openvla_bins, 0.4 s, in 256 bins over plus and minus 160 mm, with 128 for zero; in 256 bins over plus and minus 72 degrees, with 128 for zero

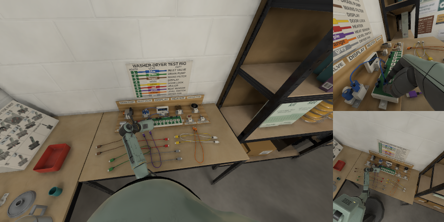R -147 89 938, -6 -2 100, 100 -6 6, 2, tips 18 41 149, 21 69 151, 8 54 75, -13 52 67. Base. Head -17 46. Camera 1617, 0 -70 -72

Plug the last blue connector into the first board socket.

128 129 130 128 128 128 0 128 128 128 128 128 128 128 128 128 128 128 128 128 128 128 128 128
